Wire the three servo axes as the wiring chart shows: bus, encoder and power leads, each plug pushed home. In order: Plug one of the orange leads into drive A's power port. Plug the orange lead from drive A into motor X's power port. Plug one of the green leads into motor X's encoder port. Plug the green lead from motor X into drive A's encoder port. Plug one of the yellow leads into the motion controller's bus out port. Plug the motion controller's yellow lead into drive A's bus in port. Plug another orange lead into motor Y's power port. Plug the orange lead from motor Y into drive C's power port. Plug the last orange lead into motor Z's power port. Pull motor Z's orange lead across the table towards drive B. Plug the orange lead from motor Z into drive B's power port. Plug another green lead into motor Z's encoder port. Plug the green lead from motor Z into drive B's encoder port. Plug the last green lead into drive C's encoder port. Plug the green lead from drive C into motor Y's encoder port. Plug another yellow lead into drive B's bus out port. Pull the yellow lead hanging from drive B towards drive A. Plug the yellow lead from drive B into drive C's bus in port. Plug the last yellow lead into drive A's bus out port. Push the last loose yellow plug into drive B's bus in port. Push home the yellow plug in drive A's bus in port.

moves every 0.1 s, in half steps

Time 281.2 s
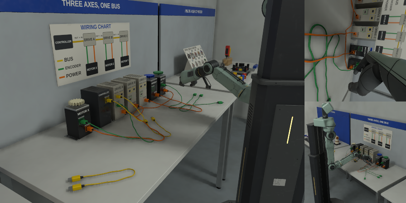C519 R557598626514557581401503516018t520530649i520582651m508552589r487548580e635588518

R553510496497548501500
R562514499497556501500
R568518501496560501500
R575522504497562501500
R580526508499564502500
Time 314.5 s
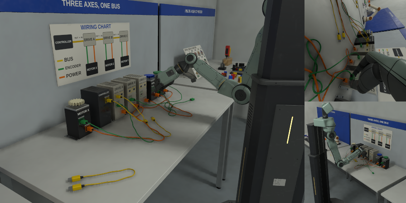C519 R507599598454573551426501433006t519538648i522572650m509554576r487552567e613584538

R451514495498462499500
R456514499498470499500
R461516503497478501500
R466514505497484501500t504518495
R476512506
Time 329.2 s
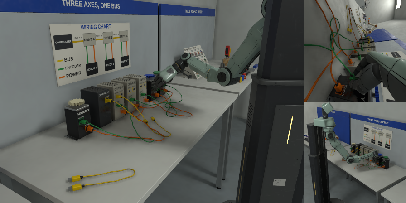C519 R508604630442574533446495416006t519538648i521574650m508554576r487552567e601570568

R494498504
R499498504
R497498501
R496498499
R497502497
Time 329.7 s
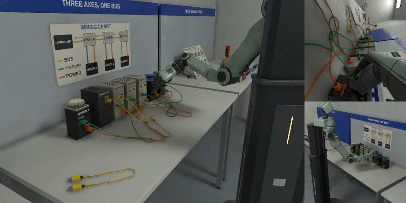C519 R507604630442574533446495416006t520538648i522574650m508554576r487552567e601570568

R498506499t501510498i501489497
R499504502t501509498i501491498
R501500504t501511497i501490497
R499498504t501513496i502488496
R496498505t501514496i502485495
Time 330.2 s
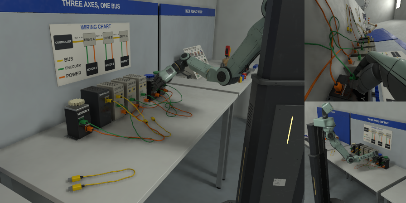C519 R507604630442574533446495416006t520539648i521573650m508554576r487552567e601570568

Rt501516496i502484495
R497500503t502517495i503482494
hold
hold
R494500504
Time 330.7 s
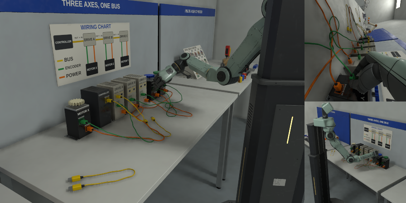C519 R507604630442574533446495416005t520539649i522573650m508554576r487552567e601570569

R492500505t502525491i504474490
R491502507502498501500t502529489i504471488
R490502509503494499500i503470487
R486502510505494498500t502529489
R483502511508496496500
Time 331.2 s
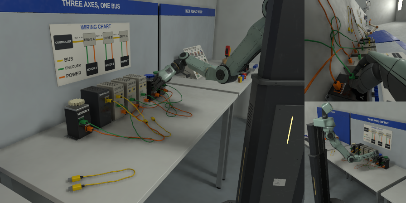C519 R506604631442574533449498414005t521540648i525573650m508554576r487552567e599568570

R483502513497496501500
R483502517488498509500
R481504517497500503500
R481504510510500495500
hold
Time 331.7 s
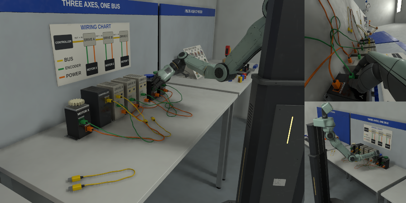C519 R505604632441575531451497413004t523540648i525573650m508554576r487552567e598566572

hold
R485504512502500501500
hold
Rt500522492i501476491
R491504507501504503500t500508498i500492498
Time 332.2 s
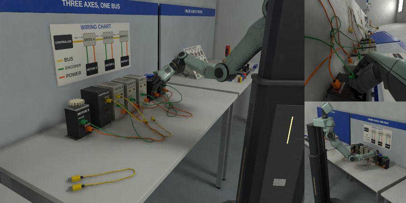C519 R504604632441575532451498413005t524540648i525574651m508554576r487552567e597566572

R499504502499506502500t500499500i500501500
R503504499497506501500
R505504498497506503500t500499500
Ri500500499
Rt501498500i500502500
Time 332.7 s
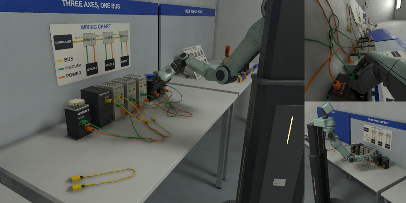C519 R505604631441574533447495416008t523538649i525576650m508554576r487552567e600569570

Rt499493500i498506500m500499504r500498503
Rt498492500i497507500m500499507r500497507
Rt497495500i496504499m500500507r500497508
R503500499t498501500i498498500m500500507r500499507
R510494495t498502500m499500506r500500505
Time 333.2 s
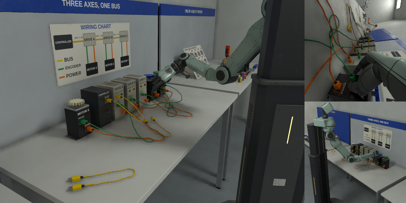C519 R506604631441574533447495416016t520532649i521581650m508553585r487549577e600569570

R520486492500502500500i499498500m499500503
R527480478502506501500m500500503r500500502
R528480457501508503500
R517486430503512503500
R501492409505518504500
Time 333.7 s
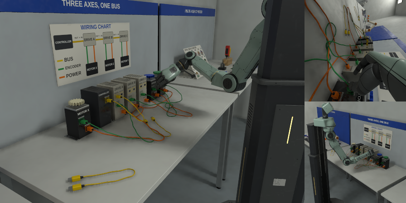C519 R512600619444572540439496420015t519532649i520580650m508553589r487549579e607577558

R485502395507522505500
R475508387506524507500
R472512385506524507500
R470512391507522505500
R469512397507522505500
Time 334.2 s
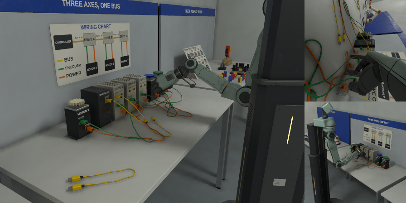C519 R505602590452567556423498436015t519532649i520580650m508553589r487549579e618586532

R469514404506520507500
R470514408507518505500
R470516412505516504500
R469516416505516504500
R470516419506516502500
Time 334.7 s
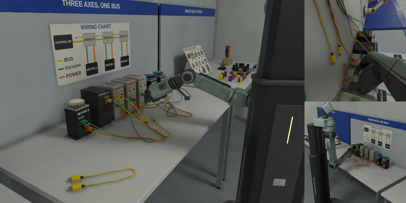C519 R497606566462562568413499451015t519532649i520580650m508553589r487549579e624588522

R471518421506516502500
R471518421506516502500
R471518423506516502500
R471520428506516502500
R476522438504512501500
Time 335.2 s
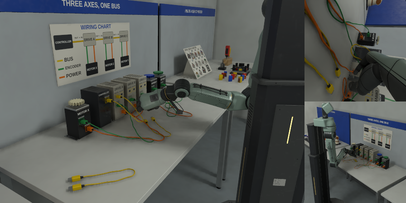C519 R489611545472558577406500466015t519532649i520580650m508553589r487549579e618587519

R482520451502510501500
R489520466502508501500
R493520478
R497514490
R499504497500500500500
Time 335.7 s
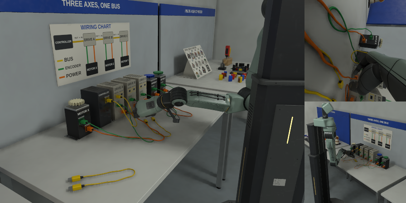C519 R487615538476556579404500471015t519532649i520580650m508553589r487549579e613586517

hold
hold
R510500508t500501500i500498500
R517504517500502500500t500505500i501495500
R520516520t500503499i500497499
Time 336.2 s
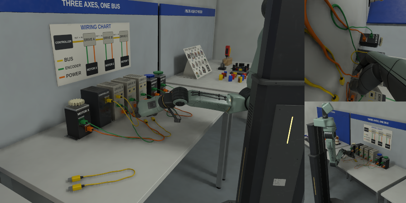C519 R489616540476556579404500472011t519535649i521577650m508553589r487549579e615587517

R519526518498502499500t501512497i502488497m500500498r500500498
R513532511t500501500i500499500m500500501r500500501
R506532507t500504499i500496499m499500500r500500499
R503524503t501512496i502488496m500500497r500500497
R502516501t500497501i500503501m500500501r500500501
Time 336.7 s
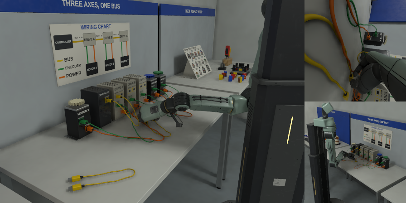C519 R491623543477557579404500472000t518542647i522570648m508553587r487549577e618587518

R501512498500500500500t501503500i500498500m500500499r499500500
Rt502509498i501491497m500500496r500501497
Rt502508498i501491498m500500496r500500496
Rt502506499i501494499m500500496r500500497
Rm500500496r500500497
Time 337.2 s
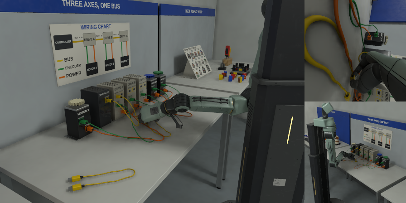C519 R491624543477557579404500472002t518540648i521571649m508553584r486549575e618587518

Rt502513497i502488496r500501497
Rt503516495i503485494m500500496r500501497
Ri503484495m500500496r500501497
Rt503516495r500501497
Rm500501497r500501497
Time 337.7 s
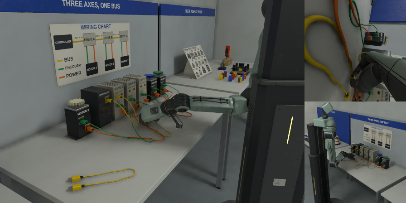C519 R491624543477557579404500472001t519541648i522571650m508553578r486550570e618587518

Ri502484494r500501498
hold
hold
hold
R502500501
R502492501
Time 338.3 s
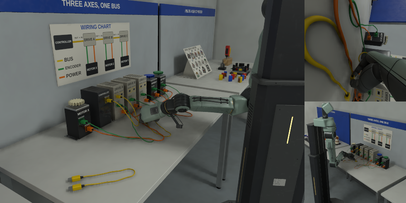C519 R492624543477557579404500472002t518541648i521570650m508554576r486551568e618587518

R499482502
R499472502t502511497i502489497
R500468500t502507498i501494498m500500499r500501499
R500470500
R498476499i501493498
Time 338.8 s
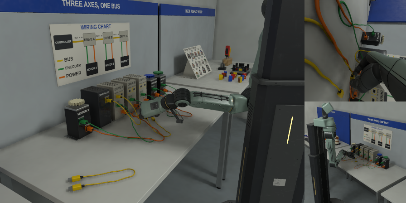C519 R492617543477557579404500472003t519541648i522571650m508554575r486552567e618587518

R498486499
hold
hold
R502490507500496500500
R503478516500492500500
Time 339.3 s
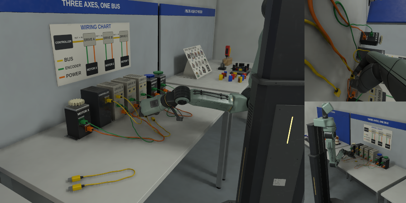C519 R491615543476557579404500471003t519541648i522571650m508554575r486552567e618587518

R505466527499484502500
R505458538497478501500
R507456545498476499500t501509498i501491497m500500501r500499500
R507456545499474502500t501511497i501489496
R504456546499474502500t502513497i502487496
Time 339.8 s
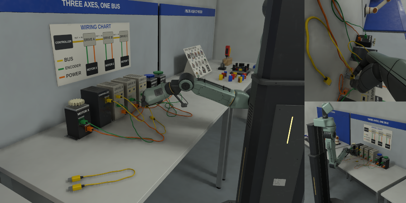C519 R492604553460558571412499452002t519541648i521571650m508554576r486552567e623588521

R504458548498474499500t502514496i502486496
R502460548498472499500t503516495i503484495
R502462546497472501500t503516495i503483494
R501460549497472501500
R498462559498470499500
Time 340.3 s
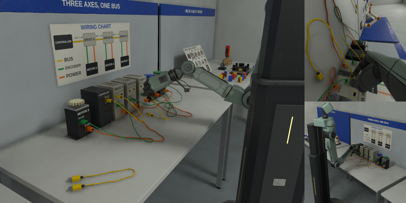C519 R493592566442558557428497430002t519542648i522571650m508554576r486551567e619587526

R491466565498468499500
R484480560498470499500
R478494549498476499500
R474510535498484499500i502484494
R475520523498492499500t502510497i501490497m500500499
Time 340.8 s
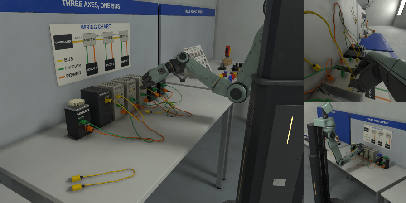C519 R487589580430559540448496415002t519541648i522571650m508554576r486551567e606583538

R480520514501496498500t502507498i501493498
R487514506t502508498i501492498
R495508502t502507498i501493498
hold
hold
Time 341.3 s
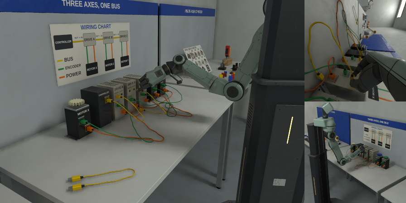C519 R484592582429559539450496414003t519541648i522571650m508554575r486551567e604582540

hold
R496500501
R490500503
R490498505
R491498507
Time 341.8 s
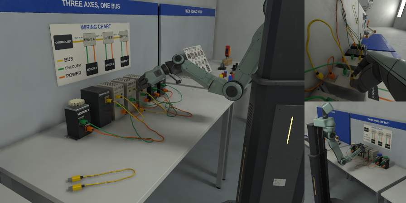C519 R483592582429559539450496414003t519541648i522571650m508554575r486551567e603581541

R492500505500498500500
R492500504
R494500504
R495500502
R497500503
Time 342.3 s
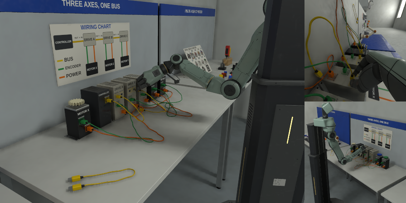C519 R481592584429559538450496413003t519541648i522571650m508554575r486551567e601580543

R496498505
hold
Rt500509498i501491497m500500501
Rt501511497i502489496
Rt501513496i502488496
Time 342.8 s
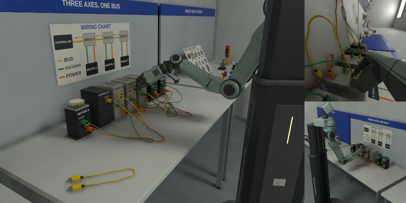C519 R480592584429559538450496413002t519541648i522571650m508554576r486551567e600580543

R497502501t502517494i503484494r500500501
R495502502t503526490i504475489
R492500504t503528489i504472488
R489500507t503528489
R486502508
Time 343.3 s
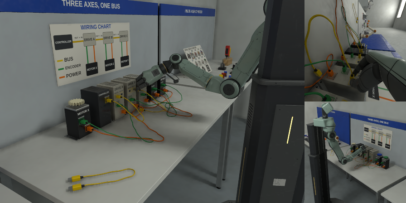C519 R480591584429559538450496413001t520542648i525570650m508554576r486552568e600579543

R484502509505498498500
R481502510508496496500
R483502513497496503500
R481502517488498509500
R480504514497500503500
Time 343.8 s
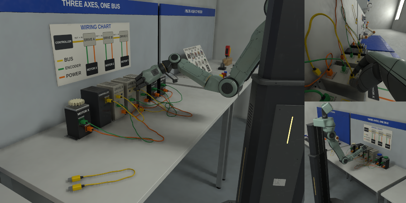C519 R479591585428559536453495412001t522542648i525570650m508554576r486552568e598578546

R479506510510500495500
R484504509510500495500
hold
hold
R492504505499502502500t501515495i500483494
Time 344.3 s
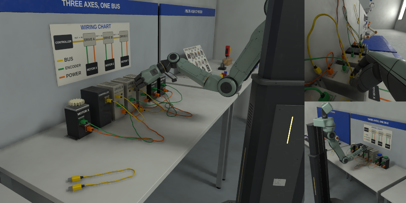C519 R478591586429560537453499412000t522543648i525571650m508554576r486552568e597578546

R497504501499504502500t500501500i500498500
R500504500497504501500t500499500i501500500
R505504498497504501500i501500500
R505502498499502502500t500500499i500500499
Rt501499499i500500499
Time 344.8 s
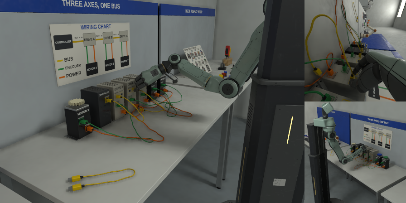C519 R478592585429559538450496413004t521540648i526573651m508554576r486552568e599579544

R500500500t501496500i500504499
Rt499492501i497507500m500499506r500498505
Ri496507500m500500507r500497508
Rt498497501i496502500m500500507r500497508
R508492495t499498500i498501500m500500507r500499506
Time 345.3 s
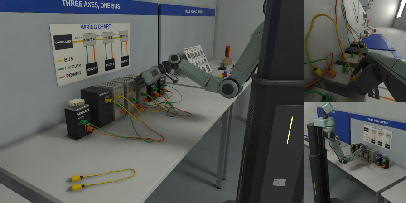C519 R478592585429559538450496413015t520533649i522580650m508554583r486548575e599579544

R519486490500502500500t499499500i499500500m500499506r500500504
R530482481503504499500
R541478470505506498500
R553478460506510496500i499500500m500500501
R563482451508514495500
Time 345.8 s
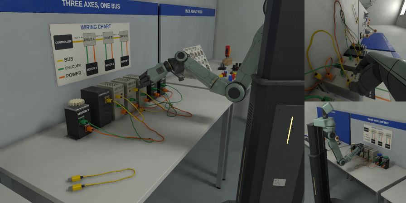C519 R486587580431559543447499415015t520532649i521580650m508552589r486548579e607583537

R571490439514520492500
R579500429514524490500
R577510428515526488500
R570518430515526488500
R562528435513524488500
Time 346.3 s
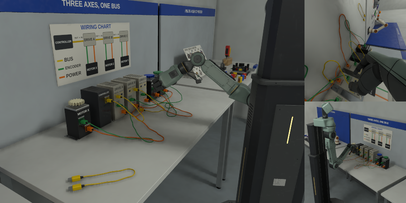C519 R509587561450557565429516431015t520532649i520581650m508552589r486548579e627588522

R556536440513524488500
R547540447513522488500
R537544456510518489500
R525544467507514492500
R516540474505512493500
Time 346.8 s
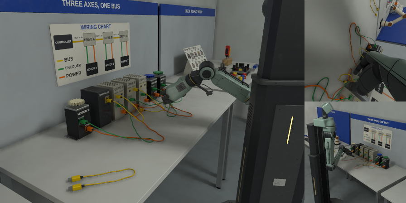C519 R522598548469554579420530448015t520532649i520581650m508552589r486548579e640588520

R509534482503508492500
R504528489502504494500
R502520494501502498500
hold
hold
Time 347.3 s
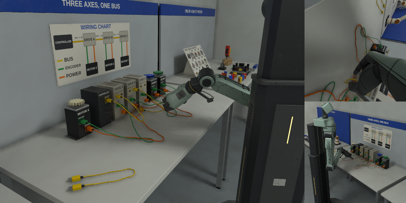C519 R524605545475553581419534453015t520532649i520581650m508552589r486548579e641588520

R499500502
R492506510
R486516520
R479524533503498499500
R474528542504496499500
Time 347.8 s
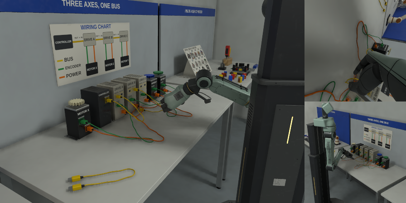C519 R522607548475553581419534453015t520532649i520581650m508552589r486548579e639588520

R472532547504496501500
R471536551504496501500
R469536548503494499500
R471532545503494499500
R475528540504496501500
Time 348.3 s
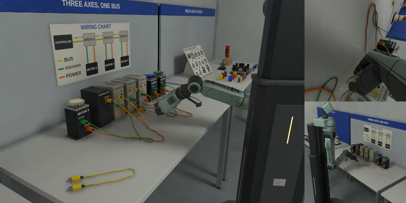C519 R512617563472550582421537450015t520532649i520581650m508552589r486548579e633588520

R481522534
R487516523502498501500
R490512516
R495506509500498500500
hold
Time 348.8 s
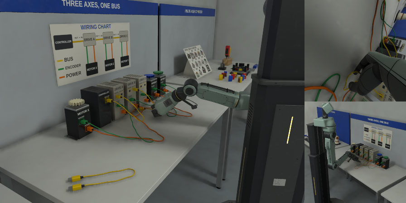C519 R509622569470549582422537450015t520532649i520581650m508552589r486548579e630588520

hold
hold
hold
hold
hold
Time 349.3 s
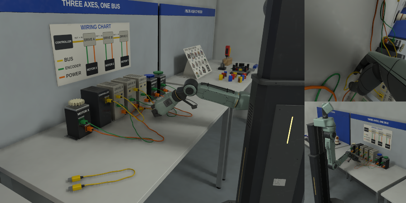C519 R509621569470549582422537449015t520532649i520581650m508552589r486548579e630588520

hold
hold
hold
hold
hold
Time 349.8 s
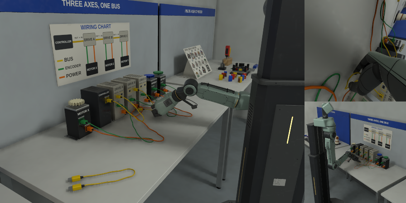C519 R509621569470549582422537449015t520532649i520581650m508552589r486548579e630588520

hold
R507492488
R516482474
R525472462
R531464452
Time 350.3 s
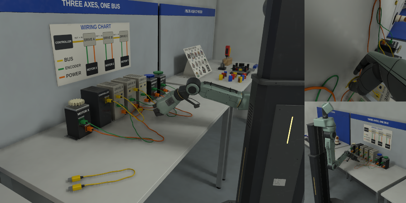C519 R512618564470549582422537449015t520532649i520581650m508552589r486548579e634588519

R539456440
R542450437496500501500
R537450456486500503500
R530454481475502506500
R521458506464500506500
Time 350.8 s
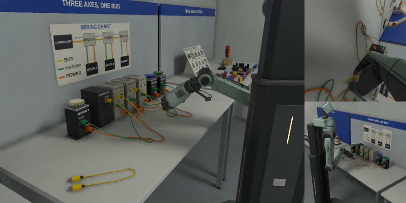C519 R522605551468556576421529446015t520532649i520581650m508552589r486548579e643588519

R516462521459498506500
R511468528457496506500
R505476532460494505500
R500482536462494505500
R500484536463494503500
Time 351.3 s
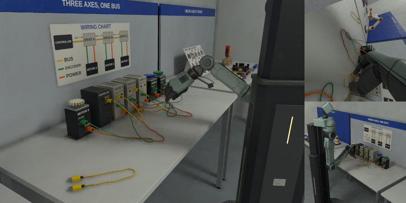C519 R525598557461579548423501436015t520532649i520581650m508552589r486548579e636588518

R498488542461490503500
R493494549456488503500
R490500552457486501500
R486506550460486500500
R483512545464486500500
